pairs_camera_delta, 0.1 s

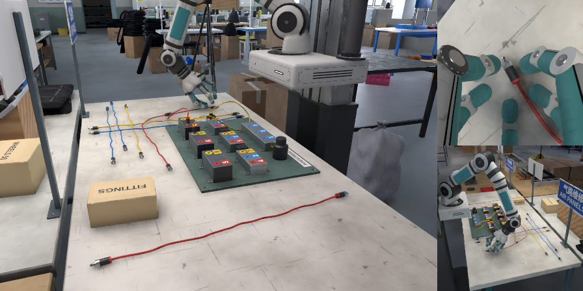R -41 -195 1493, 64 68 37, -76 63 16, 41, tips 0 -28 146, 27 -9 146, 17 23 146, -17 23 147, -27 -9 146. Base. Camera 437, 0 -92 -39

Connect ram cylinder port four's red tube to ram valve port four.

position x=+2 y=+13 z=+6 rotation rx=+0.1 ry=-0.1 rz=+0.1 grip=-8 thumb thumb_x=+0 thumb_y=+5 thumb_z=+0 index index_x=-4 index_y=+2 index_z=+0 middle middle_x=-3 middle_y=-4 middle_z=+0 ring ring_x=+3 ring_y=-4 ring_z=+0 little little_x=+5 little_y=+2 little_z=+0 | base forward=+0 left=+0 turn_left=+0.0
